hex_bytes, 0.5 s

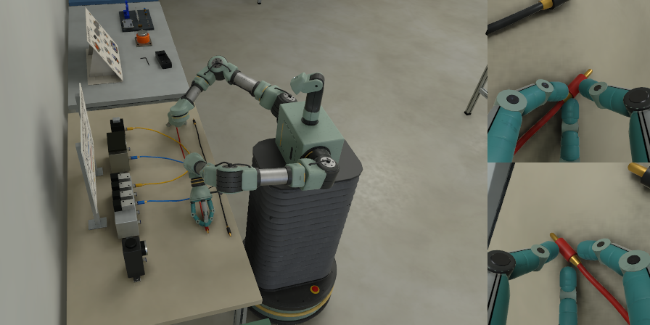R -270 1382 1819, -20 70 68, 19 71 -68, 23, tips 0 -20 147, 17 8 146, -17 9 146. L -76 1386 1163, 21 71 -68, 21 -71 -67, 11, tips 0 20 146, 10 -3 145, -9 -3 145. Base. Camera 1400, 4 67 74, 100 -6 0

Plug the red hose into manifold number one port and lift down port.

7FC801805800800800FFF80080080074E7487B58CB7447A18047FB7FE800800800FFF800800800800800800800800800800800800
